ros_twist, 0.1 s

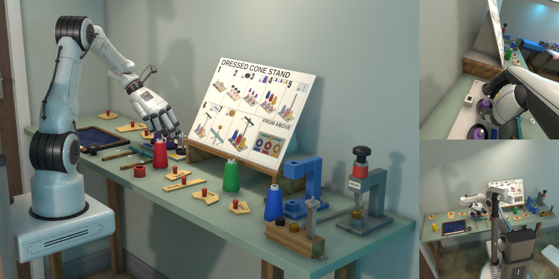R 593 193 866, 35 -6 -93, -10 -99 3, 37, tips 21 38 176, 34 96 178, 9 95 178, -14 58 93, -31 55 84. Base. Camera -618 -1506 1490, 61 74 -30, 77 -64 0

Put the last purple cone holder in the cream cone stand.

twist: {linear: {x: -0.001, y: 0.000, z: 0.168}, angular: {x: 0.00, y: 0.00, z: 0.00}}
gripper: {position: 0.037}
thumb: {thumb_x: 0.000, thumb_y: 0.000, thumb_z: 0.000}
index: {index_x: 0.000, index_y: 0.000, index_z: 0.000}
middle: {middle_x: 0.000, middle_y: 0.000, middle_z: 0.000}
ring: {ring_x: 0.000, ring_y: 0.000, ring_z: 0.000}
little: {little_x: 0.000, little_y: 0.000, little_z: 0.000}
cmd_vel: {linear: {x: 0.000, y: 0.000}, angular: {z: 0.00}}
